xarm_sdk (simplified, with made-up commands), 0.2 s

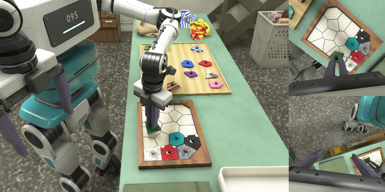R 300 -300 310, 0 0 -100, 0 100 0, 128. L 415 13 82, -1 1 -100, 97 -24 -1, 13. Base. Camera 662 -503 687, -36 68 -64, 89 46 -2
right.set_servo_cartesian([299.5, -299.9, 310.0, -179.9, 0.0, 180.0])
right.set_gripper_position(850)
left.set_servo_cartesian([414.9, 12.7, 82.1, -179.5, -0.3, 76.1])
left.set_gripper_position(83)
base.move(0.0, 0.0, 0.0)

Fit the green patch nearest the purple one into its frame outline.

right.set_servo_cartesian([299.5, -299.8, 310.2, -180.0, 0.0, 180.0])
left.set_servo_cartesian([421.5, -19.2, 63.1, -179.9, 0.3, 68.6])
left.set_gripper_position(0)
base.move(-0.1, 0.0, 0.0)
